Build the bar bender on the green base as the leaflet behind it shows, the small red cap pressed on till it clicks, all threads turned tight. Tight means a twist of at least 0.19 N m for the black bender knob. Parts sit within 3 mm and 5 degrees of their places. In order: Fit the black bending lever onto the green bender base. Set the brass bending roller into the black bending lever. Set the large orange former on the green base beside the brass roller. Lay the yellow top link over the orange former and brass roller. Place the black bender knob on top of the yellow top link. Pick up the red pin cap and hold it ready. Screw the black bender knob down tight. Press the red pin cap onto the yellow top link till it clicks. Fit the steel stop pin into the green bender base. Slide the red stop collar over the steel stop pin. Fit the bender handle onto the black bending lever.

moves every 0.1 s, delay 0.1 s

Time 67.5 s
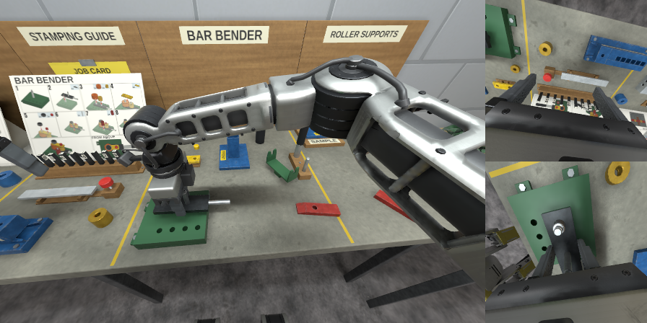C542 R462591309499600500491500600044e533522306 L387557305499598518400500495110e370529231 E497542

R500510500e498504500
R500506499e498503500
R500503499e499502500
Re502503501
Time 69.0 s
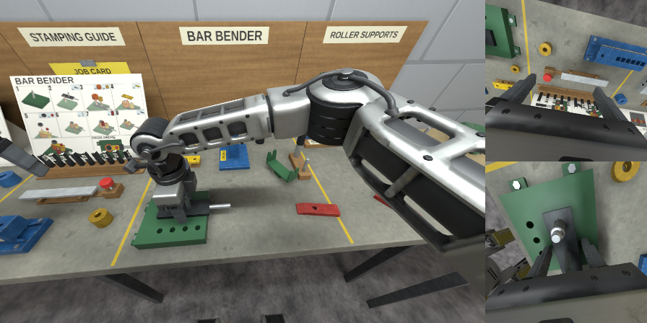C542 R462595309499600500491500600058e533524307 L387557305499598518400500495110e370529231 E497542

hold
hold
hold
R500489500
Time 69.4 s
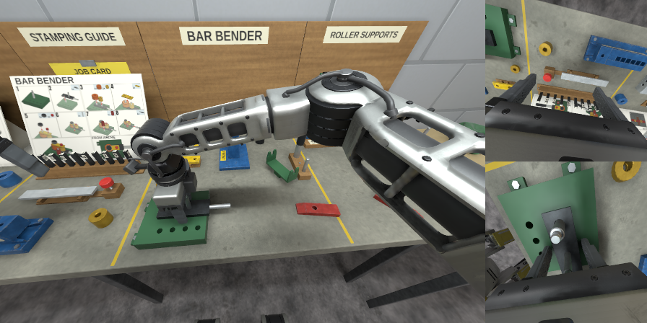C542 R462595309499600500491500600058e533525307 L387557305499598518400500495110e370529231 E497542

R500478500 L501501500499500500460
R500471500 L506507500498500500460
R502469500500499500500 L513515500497499500464
R514470501500495499500 L520524499496499500500
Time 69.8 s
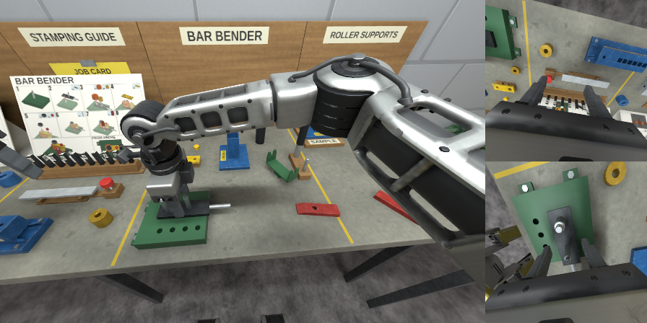C542 R463584309499600500491500600058e534519306 L390561305499599515400500494066e370529232 E497542

R527473502500490498500 L525530499495499500500
R539477502500486497500 L527535499494498499500
R547481503501484497500 L526537499493498499500
R552484503501483497500 L522535499494499499500
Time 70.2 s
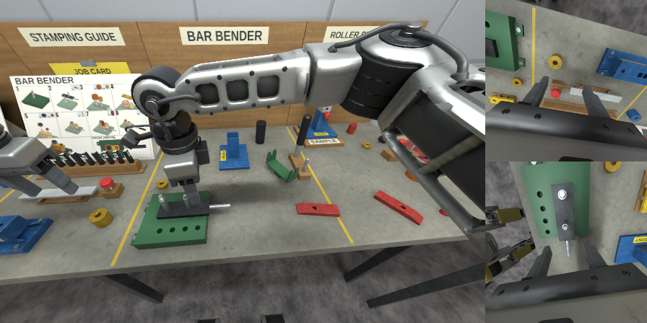C542 R478573310503600501472499596058e549513308 L401575305499600506400500492066e370528237 E497542

R553486503501483497500 L518531499495499499500
R553487503501483497500e547491494 L511524500497499500500e503496510
R553488503501483497500 L506518500498499500500
R553488503501483497500 L502509500
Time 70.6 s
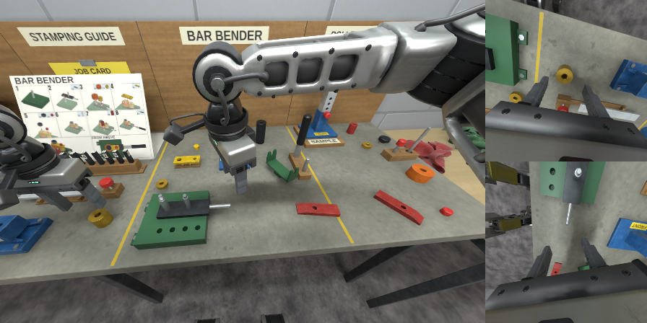C542 R501567311506600505449499586058e570509305 L407586305500600501400500490066e371526242 E497542

R552488504501483497500
R552489504502483497500 L500500500
R553490504502483497500
R553490504502483497500e546502473
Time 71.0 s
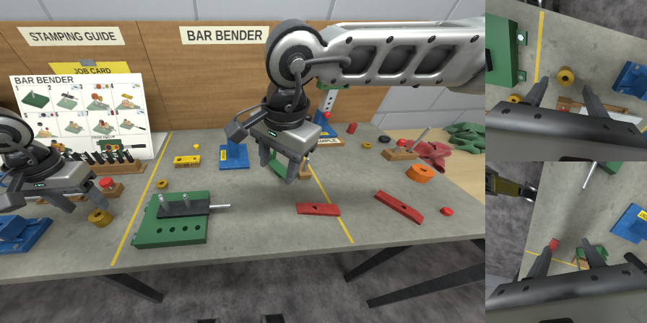C542 R524562313507599509428499570058e591510297 L407587305500600500401500490066e371526242 E497542

R552490504502483497500
R551490503502483497500
R548491503502485498500
R539493502502489498500
